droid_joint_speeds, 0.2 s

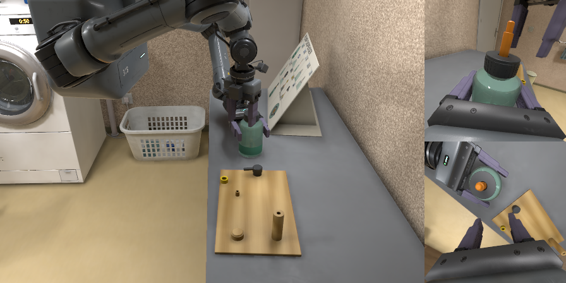R joints 116 8 -111 110 -65 18 -54, 391 7 957, 0 0 -100, 91 -42 0, 57. L joints 65 56 -121 113 32 14 -124, 423 58 880, 39 -92 -7, -92 -39 0, 79. Torso joints 604. Base. Camera 486 -965 1454, -16 85 -51, 98 17 -2

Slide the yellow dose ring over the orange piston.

[-0.02, 0.42, -0.38, 0.59, 0.26, -0.38, -1.14, 0.40, 0.00, 0.00, 0.00, 0.00, 0.00, 0.00, 0.00, 0.26, 0.001, 0.000, 0.000, 0.00]
